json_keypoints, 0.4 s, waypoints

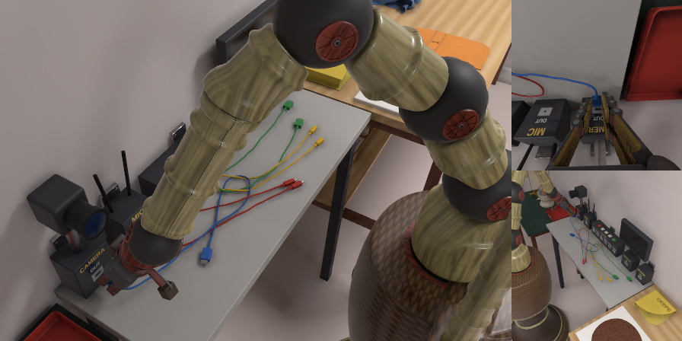R 577 372 62, 54 -1 -84, 0 100 0, 20. Base. Camera 49 683 910, 38 -60 -71, -85 -53 0
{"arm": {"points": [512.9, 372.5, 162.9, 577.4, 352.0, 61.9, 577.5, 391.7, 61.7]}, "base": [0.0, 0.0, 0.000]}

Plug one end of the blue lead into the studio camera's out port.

{"arm": {"points": [522.4, 376.0, 162.7, 587.0, 365.5, 61.6, 587.1, 385.6, 61.5]}, "base": [0.2, 0.1, 0.000]}
